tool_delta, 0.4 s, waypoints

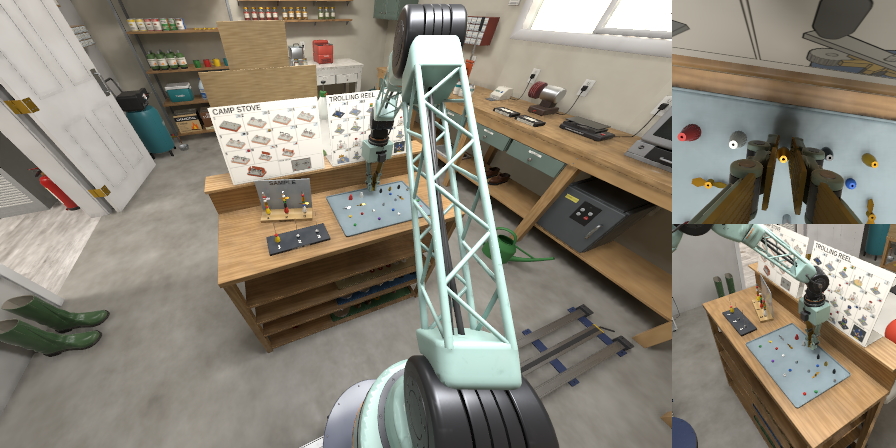R 187 676 971, 0 100 0, 94 0 34, 14. Camera 1582, 0 70 71, 100 0 0

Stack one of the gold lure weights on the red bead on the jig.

R480439450500499500495
